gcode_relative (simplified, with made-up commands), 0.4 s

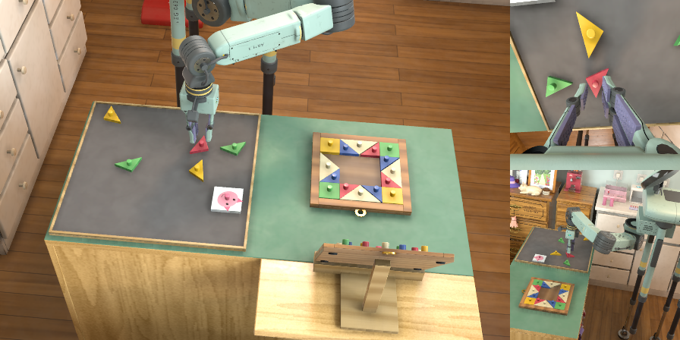R 593 1 801, 0 0 -100, -8 -100 0, 24. Base. Camera 1782 208 2022, -66 -4 -75, -9 100 3

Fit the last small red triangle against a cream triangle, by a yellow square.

G91 G1 X-0.1 Y-0.6 Z-2.1 A0.0 B0.0 C0.5 S23.9
